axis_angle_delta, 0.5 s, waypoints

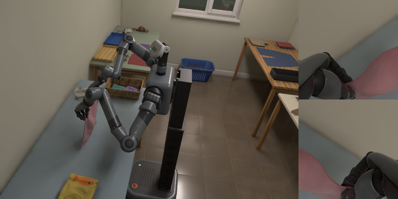R 484 68 1102, -16 10 -98, 99 -1 -16, 0, tips 15 37 124, 24 50 125, 6 50 125, -13 48 121. L 479 280 1100, -16 -10 -98, -99 1 16, 0, tips 16 -40 125, 24 -53 126, 6 -52 125, -13 -48 121. Base. Camera -18 1423 2098, 7 -82 -57, -98 -15 9

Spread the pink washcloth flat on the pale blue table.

right position: -2.7 -0.6 -3.0; rotation: 0.66 -0.74 0.15 0.5; thumb: 0.5 3.1 -1.4; index: -0.2 -1.9 -0.9; middle: 0.0 -1.1 -0.6; ring: -0.1 0.1 0.0
left position: -2.7 0.7 -3.4; rotation: -0.77 -0.64 -0.01 0.3; thumb: 0.6 -3.5 -1.6; index: -0.2 2.1 -0.9; middle: 0.0 1.1 -0.6; ring: -0.1 -0.1 0.0
base: 0.0 0.0 0.0
